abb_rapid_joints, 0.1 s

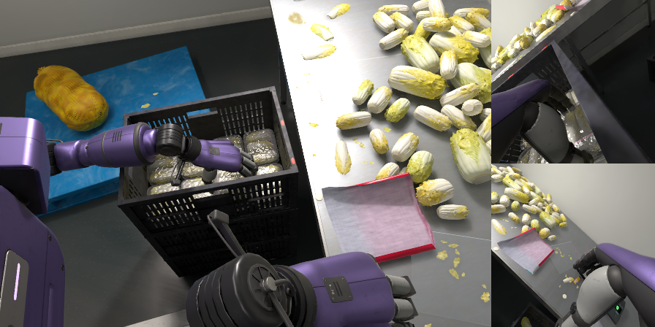R joints 105 27 -80 119 68 -99 88, 662 -65 1114, 0 0 -100, 100 0 0, 168, tips 26 -19 216, 37 182 218, 7 183 219, -22 184 213, -49 181 180. L joints -19 41 10 124 36 -60 10, 539 548 631, 2 -1 -100, -99 10 -2, 118, tips 27 -8 218, 37 -151 220, 7 -155 219, -22 -160 213, -48 -152 191. Torso joints 408. Camera 540 -203 1822, 6 57 -82, 96 -25 -11
T_ROB_R: MoveAbsJ [105.5,26.9,-79.8,118.9,68.4,-99.1,88.1], vmax, fine, tool0;
T_ROB_R: g_MoveTo 168.0;
T_ROB_R: Set_thumb [26.2,-18.5,216.2];
T_ROB_R: Set_index [36.8,182.4,218.3];
T_ROB_R: Set_middle [7.0,183.1,219.3];
T_ROB_R: Set_ring [-21.9,183.8,212.8];
T_ROB_R: Set_little [-49.1,180.7,180.0];
T_ROB_L: MoveAbsJ [-19.4,41.2,10.3,124.0,36.0,-60.3,10.4], vmax, fine, tool0;
T_ROB_L: g_MoveTo 118.5;
T_ROB_L: Set_thumb [27.2,-8.1,218.3];
T_ROB_L: Set_index [36.6,-150.5,219.5];
T_ROB_L: Set_middle [6.9,-155.1,219.2];
T_ROB_L: Set_ring [-21.9,-159.7,213.1];
T_ROB_L: Set_little [-47.6,-152.3,191.2];
Set_torso [408.4];

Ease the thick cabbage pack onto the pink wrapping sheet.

T_ROB_R: MoveAbsJ [105.4,27.0,-79.8,119.0,68.3,-99.0,88.2], vmax, fine, tool0;
T_ROB_R: Set_thumb [26.1,-18.5,216.2];
T_ROB_R: Set_middle [6.9,183.1,219.3];
T_ROB_L: MoveAbsJ [-19.0,42.5,11.5,125.9,37.4,-62.9,11.6], vmax, fine, tool0;
T_ROB_L: g_MoveTo 103.5;
T_ROB_L: Set_thumb [27.1,-24.1,218.7];
T_ROB_L: Set_index [36.4,-140.9,219.9];
T_ROB_L: Set_middle [6.9,-148.1,219.2];
T_ROB_L: Set_ring [-21.9,-158.0,213.1];
T_ROB_L: Set_little [-47.8,-152.3,191.2];
